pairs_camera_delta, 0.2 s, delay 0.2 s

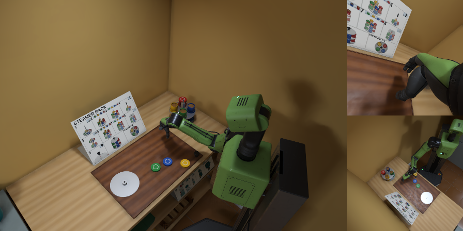R -52 100 1509, -4 71 70, -36 -66 66, 68, tips 15 5 124, 24 88 125, 6 88 126, -10 41 66. Base. Camera 1259, 4 -73 -69

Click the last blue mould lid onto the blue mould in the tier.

position x=+8 y=+68 z=-51 rotation rx=+0.1 ry=-12.8 rz=-11.9 grip=-1 thumb thumb_x=+0 thumb_y=+0 thumb_z=+0 index index_x=+0 index_y=+1 index_z=+0 middle middle_x=+0 middle_y=+0 middle_z=+0 ring ring_x=+0 ring_y=+0 ring_z=-1 | base forward=+0 left=+0 turn_left=+0.0
